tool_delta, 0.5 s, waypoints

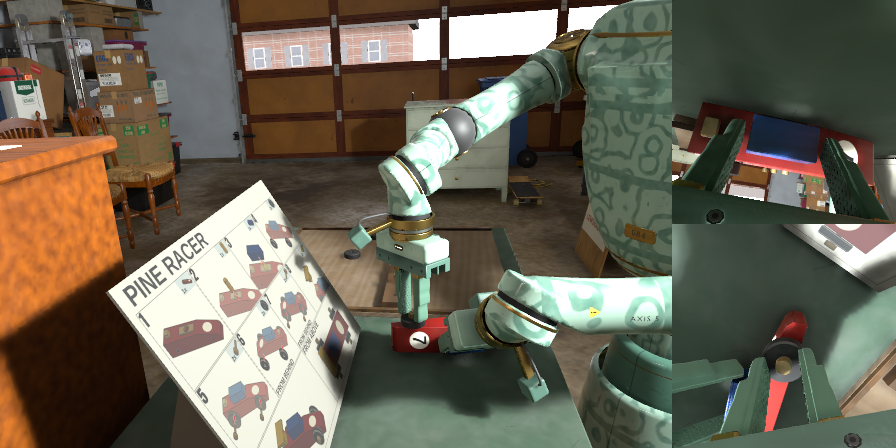R 96 371 725, 0 100 -2, -57 2 82, 25. L 173 409 688, -12 64 76, -99 -2 -15, 63. Base. Camera 1175, -2 30 95, 100 6 0

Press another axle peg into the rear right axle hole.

R499502484500501500505 L500500500500500500500 B500500500
